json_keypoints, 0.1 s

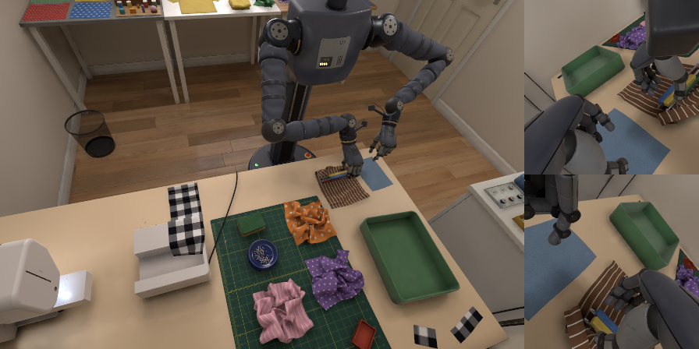R 428 50 796, 1 -5 -100, 97 25 0, 37, tips 15 20 125, 21 73 126, 4 73 125, -12 73 121, -27 76 109. L 395 182 828, 11 -24 -96, -94 30 -18, 25, tips 15 -19 124, 15 -75 125, 6 -43 74, -10 -40 66, -22 -39 60. Base. Camera 954 -574 1677, -54 23 -81, 28 96 8
{"right": {"points": [426.3, 56.1, 916.2, 400.0, 42.7, 796.4, 455.5, 57.1, 796.3], "thumb": [15.3, 20.4, 124.9], "index": [21.4, 72.5, 125.5], "middle": [4.0, 72.8, 125.2], "ring": [-12.2, 73.5, 121.3], "little": [-27.3, 75.5, 109.3]}, "left": {"points": [381.7, 211.2, 943.7, 373.6, 188.7, 824.0, 415.9, 175.3, 832.1], "thumb": [14.6, -18.9, 124.1], "index": [15.3, -74.6, 125.3], "middle": [6.4, -43.4, 74.1], "ring": [-9.8, -40.0, 66.1], "little": [-21.5, -39.2, 59.8]}, "base": [0.0, 0.0, 0.000]}

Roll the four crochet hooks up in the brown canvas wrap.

{"right": {"points": [427.8, 52.1, 927.1, 397.1, 40.3, 808.1, 453.4, 52.8, 806.4], "thumb": [15.4, 20.5, 124.9], "index": [21.4, 72.5, 125.6], "middle": [4.1, 72.9, 125.2], "little": [-27.2, 75.5, 109.3]}, "left": {"points": [381.6, 211.1, 943.7, 373.5, 188.6, 824.0, 415.7, 175.2, 832.1], "thumb": [14.7, -19.0, 124.1], "middle": [6.6, -43.5, 74.6], "ring": [-9.9, -39.9, 66.1], "little": [-21.1, -39.3, 59.0]}}
